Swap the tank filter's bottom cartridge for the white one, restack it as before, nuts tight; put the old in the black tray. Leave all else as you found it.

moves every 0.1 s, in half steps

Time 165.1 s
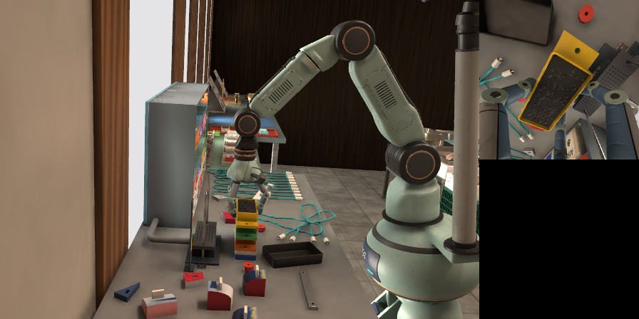C515 R509613562501600500400501501066t500452647i531522646m469521646e573493563

hold
Rt500509499i497495499m503494499
Rt500503500i499498500m501498500
Rt500499500i501501500m499500500
Rt500497500i503502500m497501500
Rt500495500i505502500m496502500
Rt500490499i515506500m485507500
Rt500493500i513504501m486505501
Rt500499500
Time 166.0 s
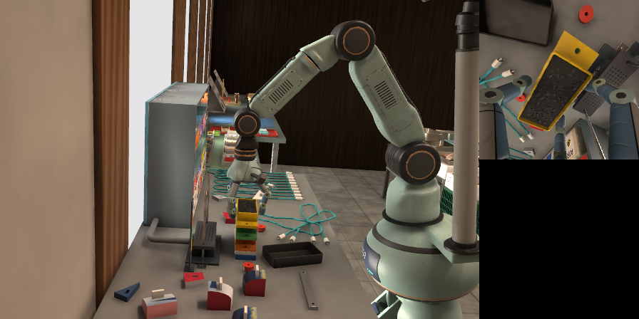C515 R509613562501600500400501501090t500443646i543527646m457527647e573493563

Rt500503500m496500500
hold
R500496500t500498500i504502500m496502500
R502476501502500501500i504502500
R501450498501500503500
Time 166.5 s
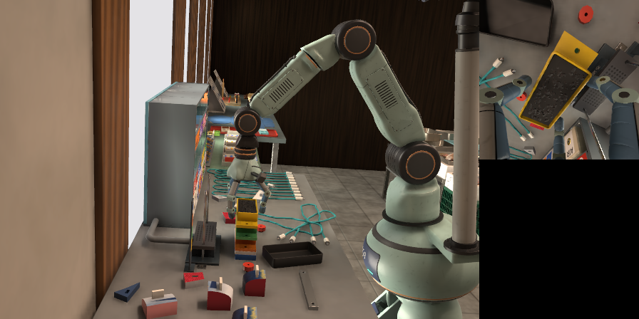C515 R509611563501600500400501501097t500443647i548529647m451529647e574492563

R491428486
R478418474
R456424465
R435434460
R420442471
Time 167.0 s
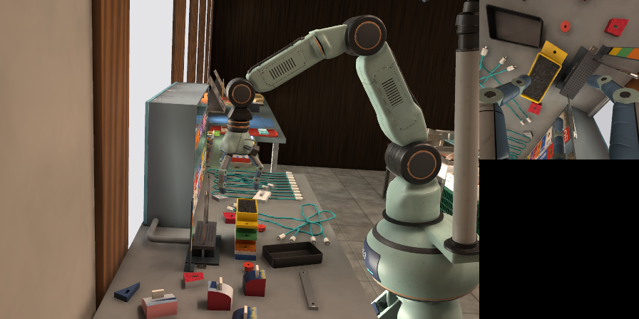C515 R500591555500600500400500501099t500442647i550529647m450529647e577490561

R415452486
R418492496
R429536500
R456574501
R483596502
